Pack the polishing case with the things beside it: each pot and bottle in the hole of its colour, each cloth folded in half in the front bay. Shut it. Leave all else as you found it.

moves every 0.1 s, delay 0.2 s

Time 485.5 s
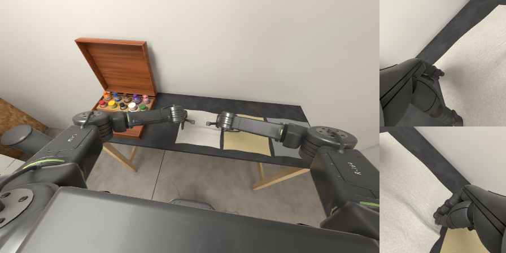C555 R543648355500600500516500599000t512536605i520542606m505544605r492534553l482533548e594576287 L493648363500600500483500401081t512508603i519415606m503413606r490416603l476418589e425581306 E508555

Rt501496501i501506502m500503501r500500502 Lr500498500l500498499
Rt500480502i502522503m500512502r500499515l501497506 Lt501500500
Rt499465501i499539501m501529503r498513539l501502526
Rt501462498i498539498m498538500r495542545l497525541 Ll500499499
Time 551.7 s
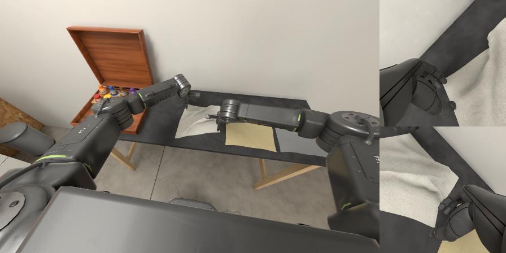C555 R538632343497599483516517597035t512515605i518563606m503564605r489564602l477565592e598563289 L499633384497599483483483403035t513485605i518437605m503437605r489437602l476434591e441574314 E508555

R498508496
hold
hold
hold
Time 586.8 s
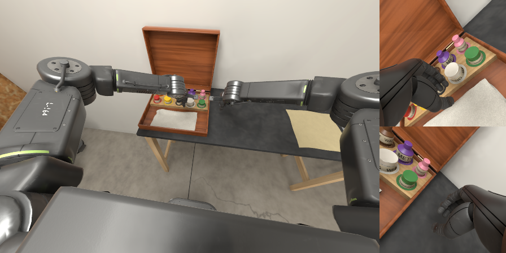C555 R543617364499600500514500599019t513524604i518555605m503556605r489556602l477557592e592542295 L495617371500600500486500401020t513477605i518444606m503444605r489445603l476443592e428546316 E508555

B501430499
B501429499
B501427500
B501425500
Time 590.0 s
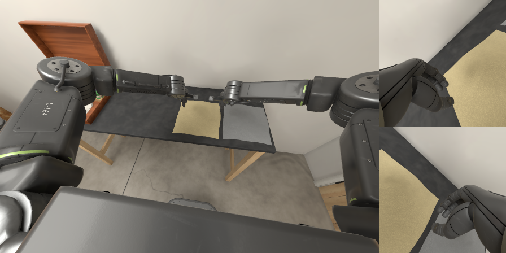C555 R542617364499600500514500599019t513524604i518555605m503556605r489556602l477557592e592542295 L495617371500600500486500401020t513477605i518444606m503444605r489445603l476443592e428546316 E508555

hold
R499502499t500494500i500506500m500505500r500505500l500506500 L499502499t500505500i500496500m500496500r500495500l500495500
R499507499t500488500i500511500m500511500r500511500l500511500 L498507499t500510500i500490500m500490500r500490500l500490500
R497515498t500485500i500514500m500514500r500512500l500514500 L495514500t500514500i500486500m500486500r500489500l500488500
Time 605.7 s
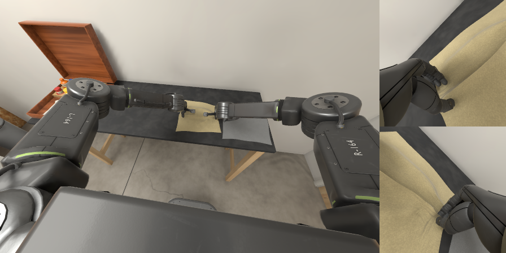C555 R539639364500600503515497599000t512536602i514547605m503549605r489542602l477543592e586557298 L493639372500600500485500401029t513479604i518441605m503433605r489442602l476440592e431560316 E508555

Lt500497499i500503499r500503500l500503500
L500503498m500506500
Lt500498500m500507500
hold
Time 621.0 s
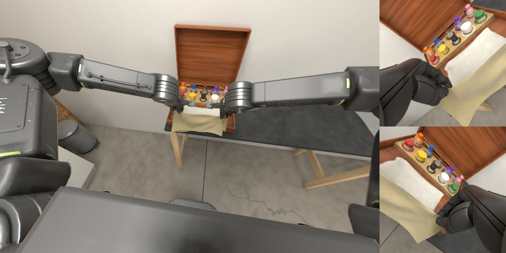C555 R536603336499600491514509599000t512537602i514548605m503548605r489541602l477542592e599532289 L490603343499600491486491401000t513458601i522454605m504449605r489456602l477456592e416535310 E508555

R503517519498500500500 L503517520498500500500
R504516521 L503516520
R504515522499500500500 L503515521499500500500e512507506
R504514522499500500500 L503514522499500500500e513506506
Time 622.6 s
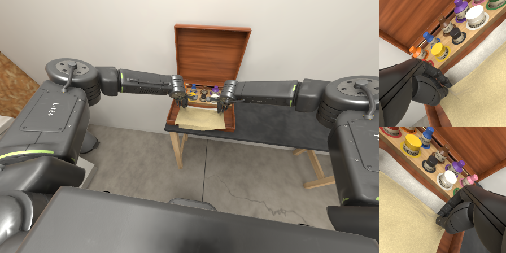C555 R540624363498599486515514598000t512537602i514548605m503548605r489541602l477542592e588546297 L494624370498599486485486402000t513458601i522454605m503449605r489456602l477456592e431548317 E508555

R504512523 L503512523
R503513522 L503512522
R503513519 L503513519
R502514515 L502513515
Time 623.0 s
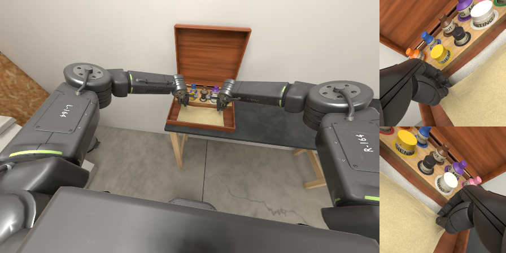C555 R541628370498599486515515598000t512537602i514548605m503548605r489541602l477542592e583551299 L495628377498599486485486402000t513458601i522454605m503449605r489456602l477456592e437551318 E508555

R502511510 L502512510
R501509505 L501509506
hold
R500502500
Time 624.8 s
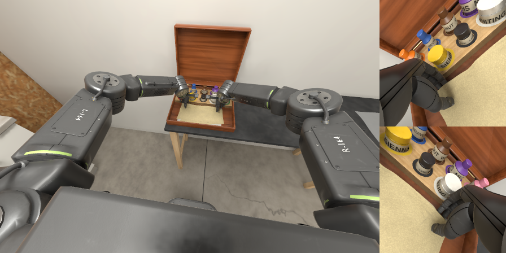C555 R542634377498599486515514598020t513523605i517556605m504556605r489556602l477557592e577557301 L496634384498599487485486402020t513477605i518444605m504445606r489444602l476443592e443557318 E508555

R500499500 L500499500
hold
R500499500 L500499500
R501499500 L500499500
R501497500 L500497500
R501494500 L500494500
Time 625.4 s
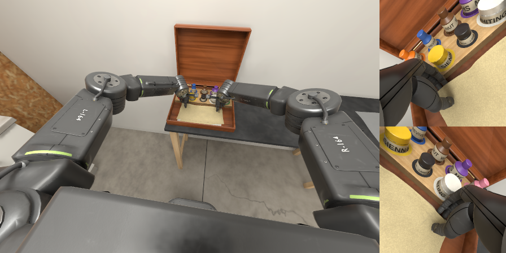C555 R542634377498599486515514598020t513523605i517556605m504556605r489556602l477557592e576557301 L496634384498599487485486402020t513477605i518444605m504445606r489444602l476443592e443557318 E508555

R500489499 L500489499
R500485499 L500485499
R500479498502500500500 L500480498502500500500
R500474497504500500500 L500475497503500500500
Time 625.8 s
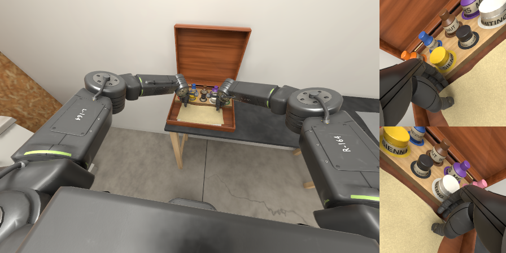C555 R542632378498599486515514598020t513523605i517556605m504556605r489556602l477557592e576556301 L496632385498599487485486402020t513477605i518444605m504445606r489444602l476443592e443556318 E508555

R500469496507500500500 L499469496506500499500
R500466495508501499500 L499466495508500499500e485478499
R499468493509500499500 L500467494509500499500e485477498
R499471493509500499500 L499472493509500499500
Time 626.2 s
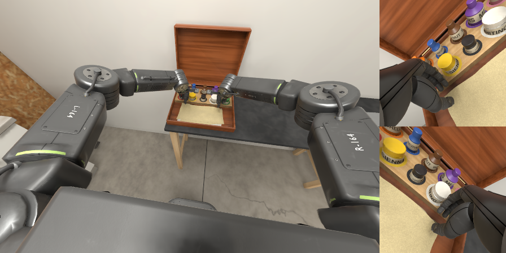C555 R542625377498600491515509598020t513523605i517556605m504556605r489556602l477557592e580551300 L496625384498600490485490402020t513477605i518444605m504445606r489444602l476443592e440552318 E508555

R499481494 L499481494
hold
hold
hold
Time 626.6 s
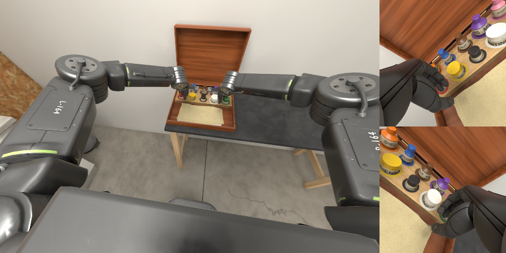C555 R542616376499600499515501599020t513523605i517556605m504556605r489556602l477557592e585545299 L496616383499600499485499401020t513477605i518444605m504445606r489444602l476443592e435546318 E508555

R500499499 L500499499
hold
hold
B500498500
B500494500
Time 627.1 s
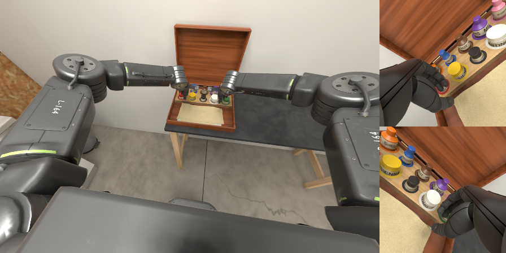C555 R542616376499600500515500599020t513523605i517556605m504556605r489556602l477557592e585545298 L496616383499600500485499401020t513477605i518444605m504445606r489444602l476443592e435545318 E508555

B500489500
B500484500
B501480500
B501475500
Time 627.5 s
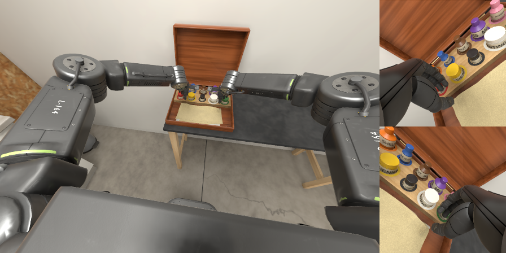C555 R542616376500600500515500599020t513523605i517556605m504556605r489556602l477557592e585545298 L496616383500600500485499401020t513477605i518444605m504445606r489444602l476443592e435545318 E508555

B501471500
B501467500
B501463500
B501459500
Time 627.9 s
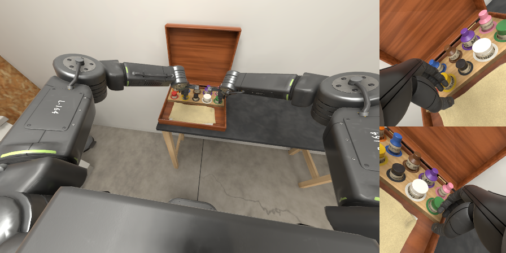C555 R542616376499600500515501599020t513523605i517556605m504556605r489556602l477557592e584545298 L496616383500600499485499401020t513477605i518444605m504445606r489444602l476443592e434545318 E508555

B501455500
B501451500
B501447500
B501444500
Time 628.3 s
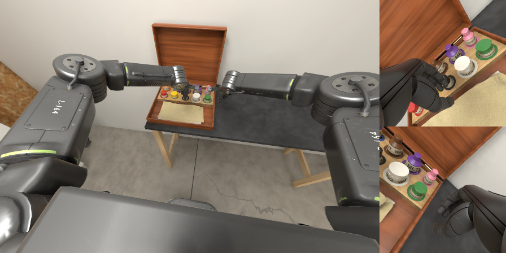C555 R542616376499600500515500599020t513523605i517556605m504556605r489556602l477557592e583545299 L496616383500600500485499401020t513477605i518444605m504445606r489444602l476443592e433545318 E508555

B501441500
B501439500
B502436500
B502433500
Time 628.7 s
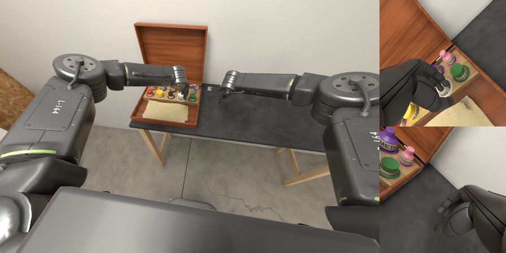C555 R542616376499600500515500599020t513523605i517556605m504556605r489556602l477557592e582545299 L496616383499600500485499401020t513477605i518444605m504445606r489444602l476443592e432545318 E508555

B502431500
B501429500
B501427500
B501425500
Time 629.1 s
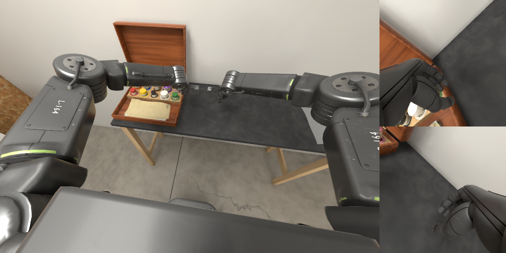C555 R542616376499600500515501599020t513523605i517556605m504556605r489556602l477557592e581545299 L496616383499600499485499401020t513477605i518444605m504445606r489444602l476443592e432545318 E508555

B502425499
B502424499
B502423500
B502423501
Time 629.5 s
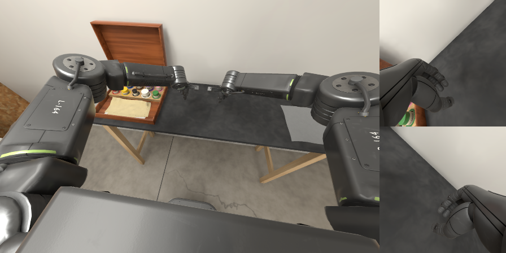C555 R542616376499600500515500599020t513523605i517556605m504556605r489556602l477557592e581545299 L496616383499600500485500401020t513477605i518444605m504445606r489444602l476443592e431545318 E508555

B502423500
B502423500
B502423500
B502424500
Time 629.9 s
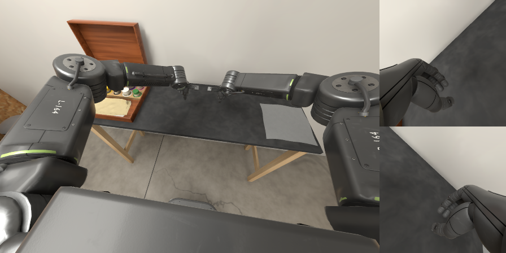C555 R542616376499600500515500599020t513523605i517556605m504556605r489556602l477557592e581545299 L496616383499600500485499401020t513477605i518444605m504445606r489444602l476443592e431545318 E508555

B501425499
B501427500
B502429500
B502430500
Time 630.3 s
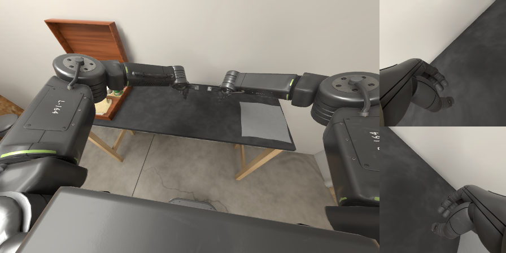C555 R542616376499600500515501599020t513523605i517556605m504556605r489556602l477557592e581545299 L496616383499600499485499401020t513477605i518444605m504445606r489444602l476443592e431545318 E508555

B501432500
B501434500
B502437500
B502440500
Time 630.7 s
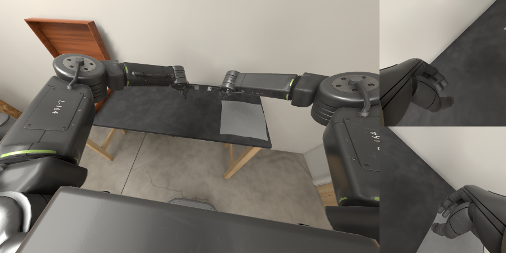C555 R542616376499600500515501599020t513523605i517556605m504556605r489556602l477557592e581545299 L496616383499600499485499401020t513477605i518444605m504445606r489444602l476443592e431545318 E508555

B501443500
B501446500
B501450500
B501454500
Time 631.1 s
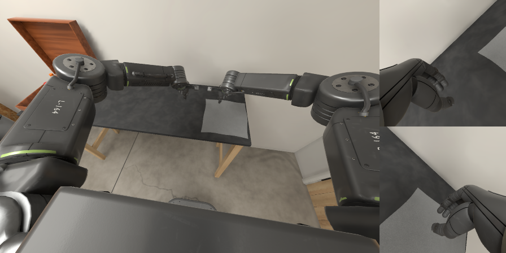C555 R542616376499600500515501599020t513523605i517556605m504556605r489556602l477557592e582545299 L496616383499600499485499401020t513477605i518444605m504445606r489444602l476443592e432545318 E508555

B501457500
B501461500
B501465500
B501470500
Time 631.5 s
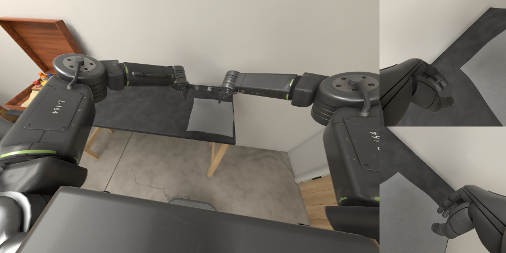C555 R542616376499600500515500599020t513523605i517556605m504556605r489556602l477557592e583545299 L496616383499600500485499401020t513477605i518444605m504445606r489444602l476443592e433545318 E508555

B501474500
B500478500
B500482500
B500487500
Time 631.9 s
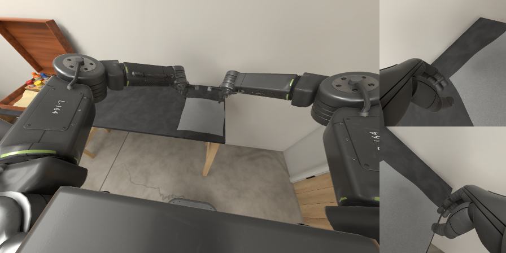C555 R542616376499600500515500599020t513523605i517556605m504556605r489556602l477557592e583545299 L496616383499600500485499401020t513477605i518444605m504445606r489444602l476443592e433545318 E508555

B500492500
hold
hold
hold
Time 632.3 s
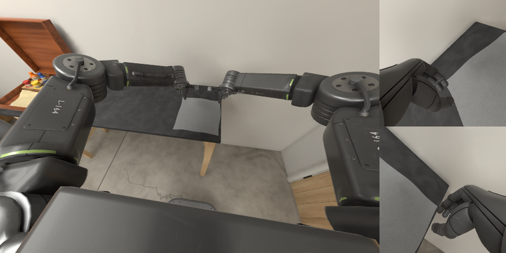C555 R542616376499600500515500599020t513523605i517556605m504556605r489556602l477557592e584545298 L496616383499600500485499401020t513477605i518444605m504445606r489444602l476443592e434545318 E508555

hold
hold
hold
R500502497t500495500i500505500m500505500r500505500l500505500 L499502497t500505500i500495500m500495500r500495500l500494500
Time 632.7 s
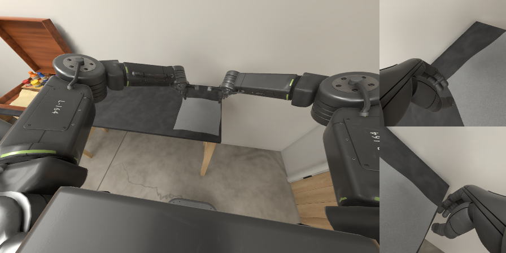C555 R542616376499600500515500599020t513523605i517556605m504556605r489556602l477557592e585545298 L496616383499600500485499401020t513477605i518444605m504445606r489444602l476443592e435545318 E508555

R499507495t500489500i500510500m500510500r500511500l500511500 L498507496t500510500i500490500m500489500r500489500l501490500
R499515492t500485500i500514500m500514500r500512500l500514500 L495515494t500514500i500486500m500486500r500488500l500486500
R499523489500501500500r500510500 L493522491500501500500r500490500l500490500
R499528487r500506500l500505499 L492528489r500494500
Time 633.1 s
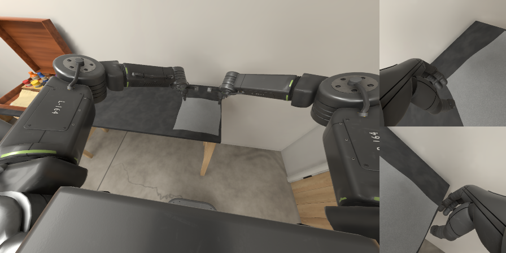C555 R542617376499600500515501599034t513516605i517563606m504563605r489563602l477565592e585545298 L496617383499600500485499401034t513484605i518437605m504437606r489437602l477435592e435546318 E508555

R499530486 L491531488500502499500
R498531485501501499500 L491532489
R498531486 L491532489e497516498
R499530489 L493530491501501500500
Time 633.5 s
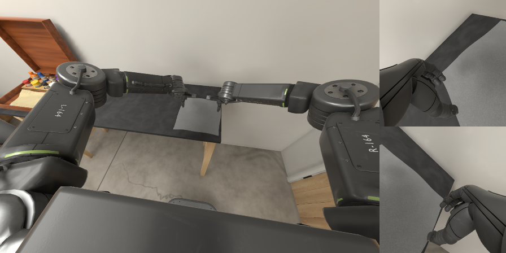C555 R542626372499600500516501599050t513508605i517571605m504571605r489571602l477572592e585549298 L493626380500600499484499401049t513492605i518429605m504430606r489429602l476428592e433550317 E508555

R499527492500501500500 L495527493
R500521495 L498521496
R500515497 L499515498500500500500
R500508498
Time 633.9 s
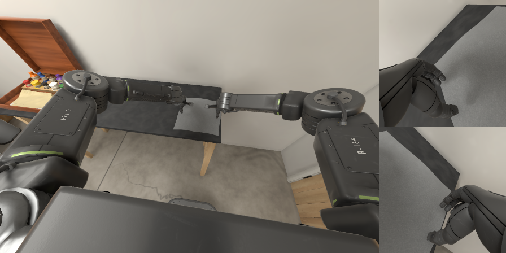C555 R541635369500600500517500599050t513508605i517571605m504571605r489571602l477573591e585554298 L491635378500600500483500402050t513492605i518429605m504430606r489429602l476428592e432555317 E508555

hold
R500501499
hold
hold
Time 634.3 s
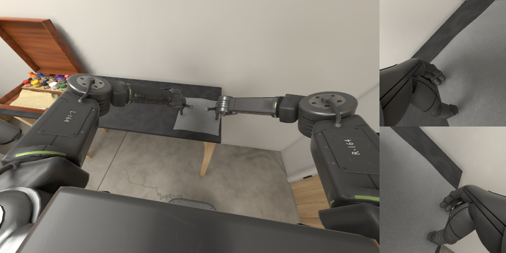C555 R541638369500600500517500599050t513508605i517571605m504571605r489571602l477573591e584557298 L491638378500600500483500401050t513492605i518429605m504430606r489429602l476428592e432557316 E508555

hold
R500500499 L500500498
R500501499 L500501498
R500502499 L500503498
R500503498 L500503499
R500503498 L500504499
R500503498 L500504499
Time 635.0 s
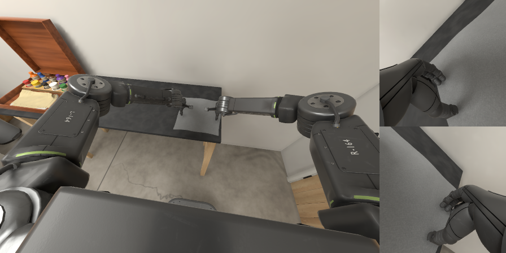C555 R541639369500600500517500598050t513508605i517571605m504571605r489571602l477573591e584557298 L491639378500600500483500401050t513492605i518429605m504430606r489429602l476428592e432558316 E508555

R500503499 L500504499
R500503499 L500504498
R500505499 L500503498
Lm499499500
